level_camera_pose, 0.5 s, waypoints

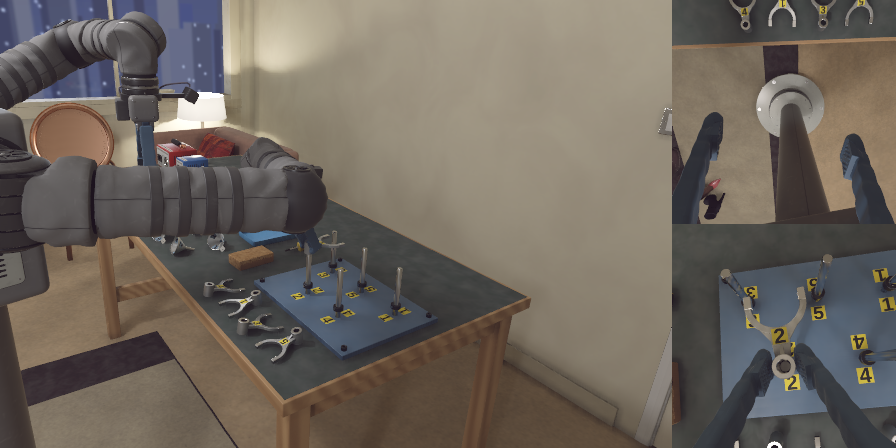R -37 489 1126, 39 87 31, 62 0 -78, 23. L -346 297 954, 0 100 0, 41 0 -91, 124. Camera 1436, 2 36 93, 100 -5 0
R491622532539587531562500422023 L413574489500600500541500409124

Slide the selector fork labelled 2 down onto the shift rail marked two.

R491628531539587531562500422000
